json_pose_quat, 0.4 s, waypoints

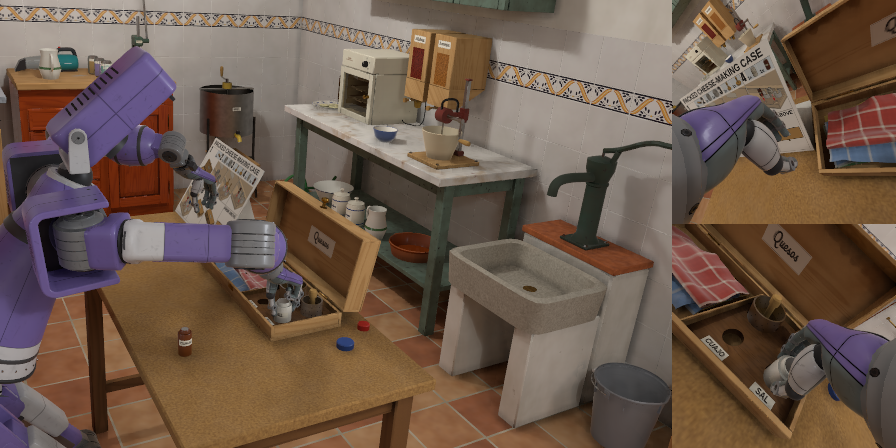R 560 -66 52, 0 0 -100, 96 27 0, 35, tips 15 21 124, 23 70 125, 6 72 125, -10 43 56. L 515 393 173, 0 0 -100, -92 -40 0, 36, tips 15 -21 124, 21 -72 126, 4 -72 126, -12 -73 121. Base. Camera -147 -1449 877, 49 80 -35, 87 -49 8
{"right": {"position": [0.560, -0.066, 0.052], "rotation": [0.001, 0.602, 0.798, 0.000], "gripper": 0.035, "thumb": [0.015, 0.021, 0.124], "index": [0.023, 0.070, 0.125], "middle": [0.006, 0.072, 0.125], "ring": [-0.010, 0.043, 0.056]}, "left": {"position": [0.515, 0.393, 0.173], "rotation": [0.001, -0.837, 0.547, -0.002], "gripper": 0.036, "thumb": [0.015, -0.021, 0.124], "index": [0.021, -0.072, 0.126], "middle": [0.004, -0.072, 0.126], "ring": [-0.012, -0.073, 0.121]}, "base": [0.000, 0.000, 0.000]}

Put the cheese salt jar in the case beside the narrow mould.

{"right": {"position": [0.560, -0.066, 0.051], "rotation": [0.000, 0.602, 0.798, -0.001], "gripper": 0.039, "thumb": [0.015, 0.018, 0.124], "index": [0.023, 0.073, 0.125], "middle": [0.006, 0.075, 0.125], "ring": [-0.010, 0.042, 0.056]}, "left": {"position": [0.515, 0.393, 0.172], "ring": [-0.013, -0.072, 0.122]}}
